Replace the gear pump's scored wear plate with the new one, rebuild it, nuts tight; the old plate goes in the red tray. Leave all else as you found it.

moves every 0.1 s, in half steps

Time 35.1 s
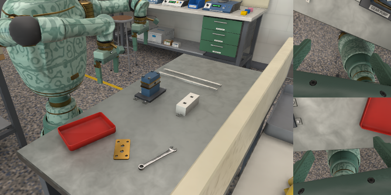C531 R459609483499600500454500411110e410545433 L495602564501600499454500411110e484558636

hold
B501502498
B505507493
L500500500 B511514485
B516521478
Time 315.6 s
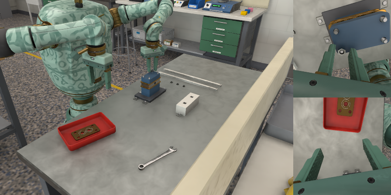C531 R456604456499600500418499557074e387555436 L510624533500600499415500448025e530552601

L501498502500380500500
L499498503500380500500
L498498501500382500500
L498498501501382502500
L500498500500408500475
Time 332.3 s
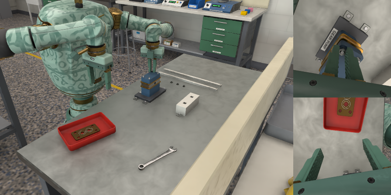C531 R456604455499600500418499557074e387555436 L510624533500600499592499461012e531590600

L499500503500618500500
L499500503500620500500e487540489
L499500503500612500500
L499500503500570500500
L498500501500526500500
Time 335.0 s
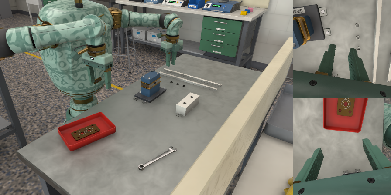C531 R456604456499600500418499557074e387555436 L536621545500600499579501562026e532580617

L542526519502398499500
L536532517500398500500
L528540515500398500500
L523544513500398500500
L515548508500398500500
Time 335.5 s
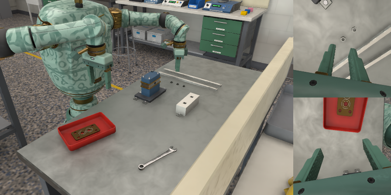C531 R456604456499600500418499557074e387555436 L545631549500600499494501600026e532580621

L510550506502398499500
L505552504502398499500
L503550501500400500500
L500546500500410500500
L498538501500426500500
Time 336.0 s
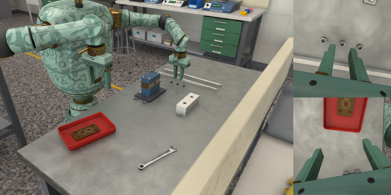C531 R456604456499600500418499557074e387555436 L547645550500600499417500555026e531583621

L498520501500456500500
hold
hold
hold
L500512500
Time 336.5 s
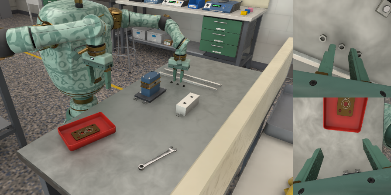C531 R456604456499600500418499557074e387555436 L547647550500600499407500538026e531583621

L501524502
L499524503
L498518501
L498510501
L500504500
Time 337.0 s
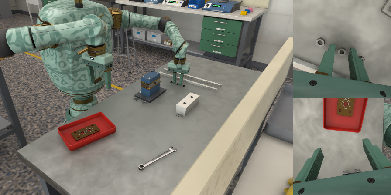C531 R456604456499600500418499557074e387555436 L547652550500600499408500538025e531586620

L500500500
L500500500499500498503
L500500500499500498475
hold
hold
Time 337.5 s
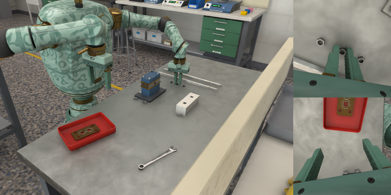C531 R456604456499600500418499557074e387555436 L547652550501600499408501538012e531586621

hold
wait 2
L498476501500490500500
L498450501500474500500
L497422499500442500500
L493404495501412502500
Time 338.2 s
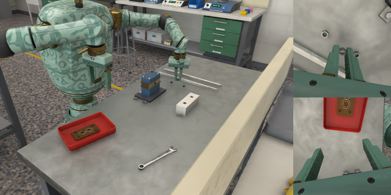C531 R456604456499600500418499557074e387555436 L547643550501600498401501516012e531581621

L482398482501396502500
L465404469501392502500
L446424454501392502500
L433446441501390502500
L423468432500390500500
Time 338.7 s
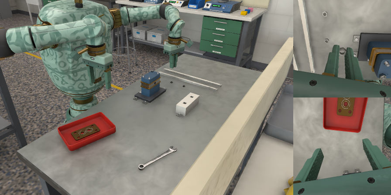C531 R456604456499600500418499557074e387555436 L536621540500600499432500426012e532563613

L419484427500390500500
L416492427500392500500
L417494428498392501500
L420494429498392501500
L424498434498398501500
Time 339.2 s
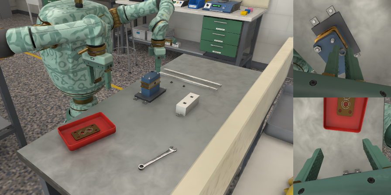C531 R456604456499600500418499557074e387555436 L514618521501600500527500404012e527549590

L444508450500418500500
L464516469500442500500e467464454
L484512486497470499500e476470476
L495502496497490499500e489484492
hold
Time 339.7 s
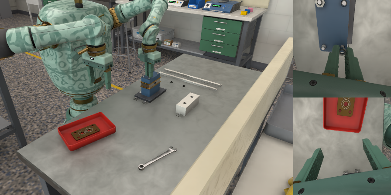C531 R455604456499600500418499557074e387555436 L505621513501600500567499426012e519541579

hold
L498506501
L498512501
L499512503
L501510502500508500500
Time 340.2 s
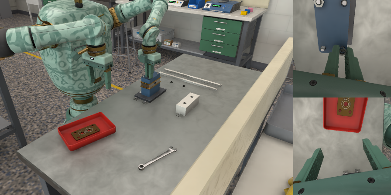C531 R456604456499600500418499557074e387555436 L505623513501600499567499426012e520542579

L500506500500548500500
L498504501500590500500
L498504501501610502500
L498504501501614502500
L499504503501616502500
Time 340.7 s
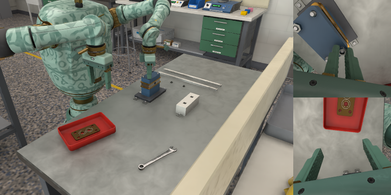C531 R456604456499600500418499557074e387555436 L505623513501600500497500400012e524550580

L499504503499616503500
L499504503501616502500
L499504503500616500500
L499504503500616500500
L499504503500616500500
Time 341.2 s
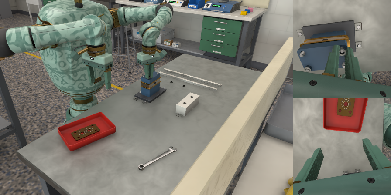C531 R455604456499600500418499557074e387555436 L505623513501600499411500455012e527561582

L499504503500616500500
L499504503500614500500e506546503
L501502502501614502500
L501502502501616502500
L501502502500616500500
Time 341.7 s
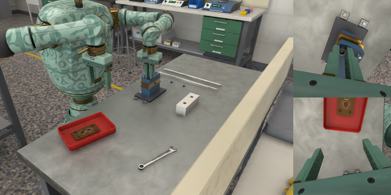C531 R456604456499600500418499557074e387555436 L505623513500600499417500556012e528571582

L501502502499616498500e499546498
L501502502499616498500
L500502500500616500500
L500502500500614500500
L500502500498614501500e493546495
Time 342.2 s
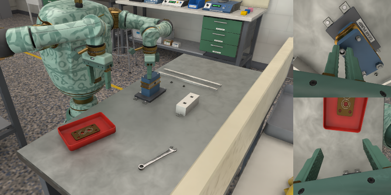C531 R456604456499600500418499557074e387555436 L505623513500600500509500600012e528581581

L500502500498616501500
L500500500500616500500
L500500500499616498500
L500498500497614499500e494524497
L500498500498614501500e497510499
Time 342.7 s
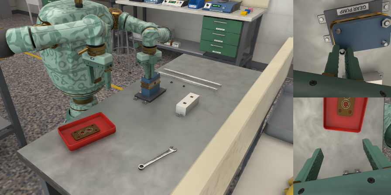C531 R456604456499600500418499557074e387555436 L505623513500600499592500540012e525591579

L500498500500614500500e500502500
L499496503500614500500e500498500
L499496503500614500500e500496500
L499494503500614500500
L499494503500614500500
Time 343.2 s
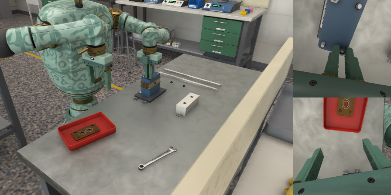C531 R456604455499600500418499557074e387555436 L505623513500600500579499439012e525592579

L499492503500614500500
L498492501500608500500
L498492501500568500500
hold
hold
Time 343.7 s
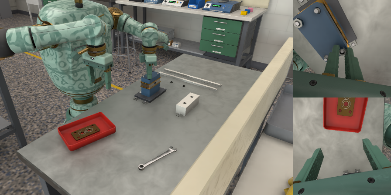C531 R456604456499600500418499557074e387555436 L505623513500600500518500402012e523597577

hold
L499496503500498500513
L501498502500488500500
L499500503500448500500
L498502501500404500500e511478508
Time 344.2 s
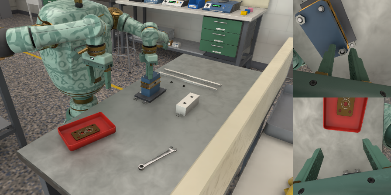C531 R455604456499600500418499557074e387555436 L505623513500600500535500406025e523596578

L500500500500384500500
L500500500500382500500
L498498501500380500500
L499498503498380501500e512464510
L498498501498382501500
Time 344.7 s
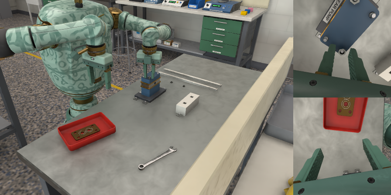C531 R456604456499600500418499557074e387555436 L505623513500600499599500489025e527586580

L500500500500382500500
L500498500500382500500
L498498501500382500500
L498498501500380500500e502464504
L500498500500380500500
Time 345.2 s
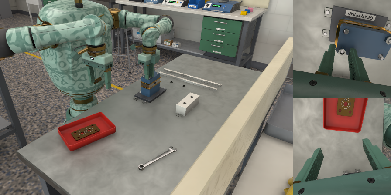C531 R456604456499600500418499557074e387555436 L505623513500600499554501584025e528575582

L501498502500380500500
L499498503500382500500
L498498501501382502500
L498500501501380502500
L498500501500380500500
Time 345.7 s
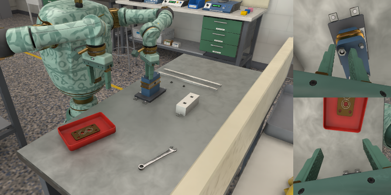C531 R456604456499600500418499557074e387555436 L505623513500600499447501585025e528564582

L498498501500382500500
L500498500500382500500
L500498500500382500500
L498498501500380500500
L498498501500380500500
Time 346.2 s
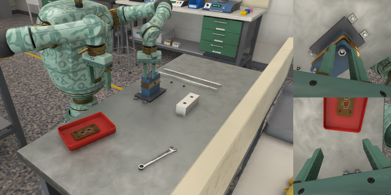C531 R456604456499600500418499557074e387555436 L505623513501600499401501490025e525552581

L498498501500380500500
L500498500501382502500
L500498500500382500500
L499498503500382500500
L499498503500380500500e480468492
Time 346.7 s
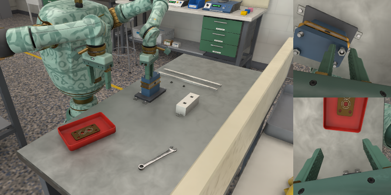C531 R456604456499600500418499557074e387555436 L505623513501600499465500406025e519541579

L500498500500388500475
L500500500500430500500e488484495
hold
hold
L498498501500508500500
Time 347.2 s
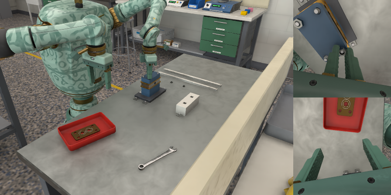C531 R456604456499600500418499557074e387555436 L505623513500600499518499402012e517538577

L498498501500550500500
L498498501500596500500
L498498501500616500500
L498498501500620500500
L498498501500620500500
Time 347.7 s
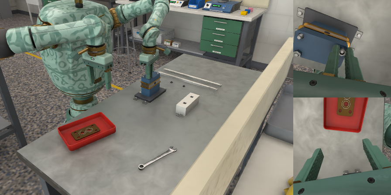C531 R456604456499600500418499557074e387555436 L505623513501600499441500419012e522546580

L498498501499620503500
L498498501499618503500
L498498501500618500500
L498498501500620500500
L498498501500620500500
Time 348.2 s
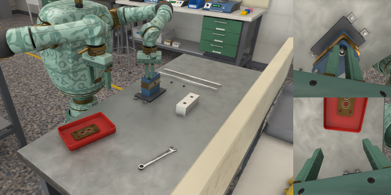C531 R456604456499600500418499557074e387555436 L505623513500600500402500518012e527559581

L498498501498620501500
L498498501498620501500
L498498501497620499500
L498498501499618498500
L500498500499618498500
